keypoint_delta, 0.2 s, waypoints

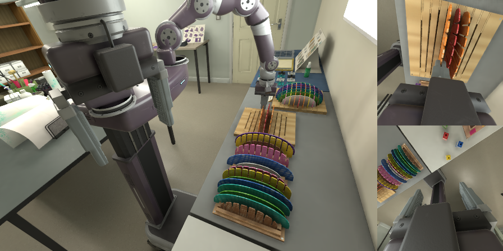R -94 137 191, 0 100 0, -75 0 -66, 94. L 331 490 799, 1 100 2, 89 0 -45, 2. Base. Camera 613, -8 58 81, 99 13 0

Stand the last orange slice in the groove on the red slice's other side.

R500500500500500500500500500 L500508500495500501503500497 B500500500
